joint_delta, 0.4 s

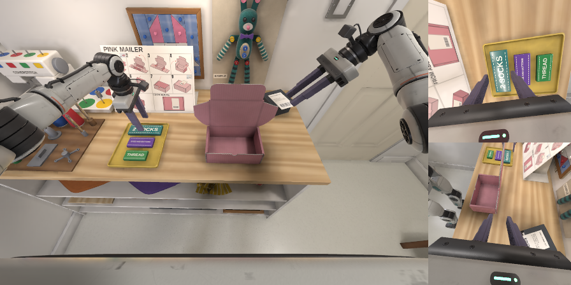R joints 77 29 -36 31 81 -105 -87, 615 -282 208, -1 61 -79, 100 -3 -4, 40. L joints 74 29 -72 46 72 -84 -75, 637 314 66, 7 0 -100, -100 0 -7, 64. Torso joints 389. Base. Head 0 52. Camera 149 0 550, 61 0 -79, 0 -100 0

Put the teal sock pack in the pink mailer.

R497502501507501500503500 L500502500505500500502500 B497500500 E500500
